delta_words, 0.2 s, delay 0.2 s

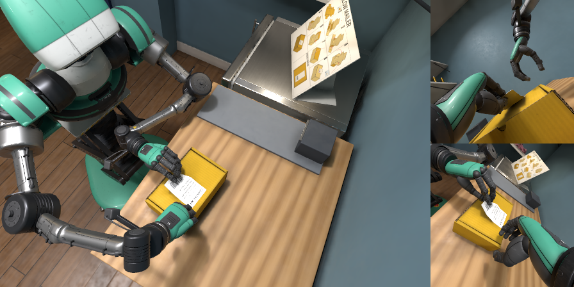R -68 746 154, 0 100 0, 60 0 80, 39, tips 15 20 124, 21 74 125, 4 74 125, -13 75 122, -28 77 109. L -79 756 290, 74 47 -48, -35 88 32, 0, tips 15 -42 123, 20 -51 126, 3 -51 125, -12 -43 119, -27 -48 109. Base. Camera 1724, 6 87 48, 100 -6 0

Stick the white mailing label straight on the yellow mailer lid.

R right 0 open 1t500501500i500500500m500500500r500501500l500501500 L left 1 down 7 away 1t501472486i498524487m502512493r500499500l500500500 B500500500
